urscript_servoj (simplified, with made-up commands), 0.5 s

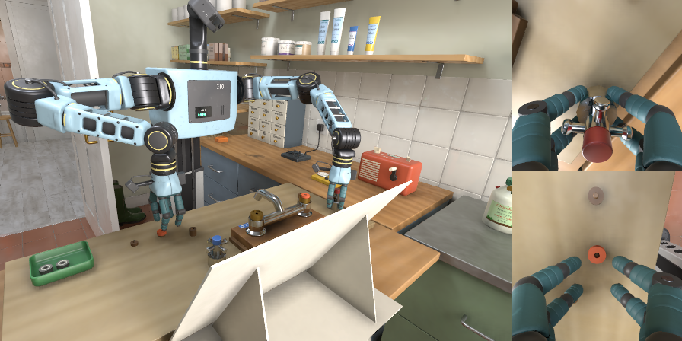R joints 105 93 -121 135 -103 79 55, 320 -327 61, 0 0 -100, -98 20 0, 33, tips 18 -25 130, 19 25 131, -19 25 131, -19 -24 131. L joints 99 18 -128 65 -65 63 149, 573 147 36, 0 0 -100, -36 93 0, 21, tips 18 19 130, 19 -18 130, -19 -18 130, -19 18 130. Torso joints 771. Base. Camera 914 -685 446, -60 72 -34, 76 65 5
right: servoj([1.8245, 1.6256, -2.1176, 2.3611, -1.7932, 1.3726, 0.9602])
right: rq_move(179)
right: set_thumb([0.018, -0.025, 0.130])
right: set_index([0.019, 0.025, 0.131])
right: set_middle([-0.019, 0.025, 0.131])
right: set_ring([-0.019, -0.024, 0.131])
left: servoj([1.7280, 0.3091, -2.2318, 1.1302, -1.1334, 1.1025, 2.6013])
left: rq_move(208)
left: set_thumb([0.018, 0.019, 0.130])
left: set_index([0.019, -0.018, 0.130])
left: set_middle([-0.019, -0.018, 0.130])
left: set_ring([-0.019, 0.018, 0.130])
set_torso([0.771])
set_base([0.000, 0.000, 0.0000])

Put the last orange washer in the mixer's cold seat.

right: servoj([1.7757, 1.5935, -2.1504, 2.3355, -1.8412, 1.3034, 0.9786])
right: rq_move(180)
right: set_thumb([0.018, -0.024, 0.131])
right: set_index([0.019, 0.025, 0.130])
right: set_middle([-0.019, 0.024, 0.131])
left: servoj([1.7302, 0.3101, -2.2317, 1.1329, -1.1335, 1.1031, 2.6026])
left: rq_move(242)
left: set_thumb([0.017, 0.004, 0.125])
left: set_index([0.022, 0.007, 0.118])
left: set_middle([-0.016, 0.009, 0.117])
left: set_ring([-0.016, -0.008, 0.117])
